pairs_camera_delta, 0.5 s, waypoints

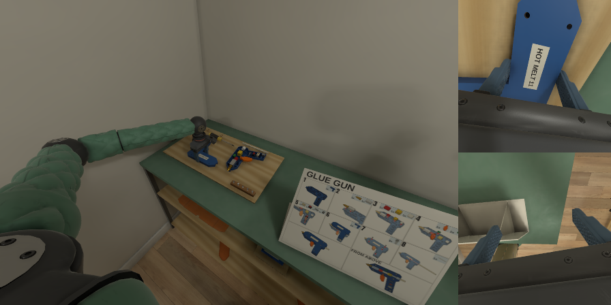R 725 59 409, 0 76 65, 94 22 -26, 110. L -156 21 982, 0 76 65, -56 54 -63, 69. Base. Head 20 40. Camera 1481, 0 -76 -65

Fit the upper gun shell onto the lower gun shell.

R: position x=+0 y=+0 z=+0 | L: position x=+2 y=-22 z=-18 rotation rx=+0.1 ry=+0.0 rz=+0.0 grip=-19
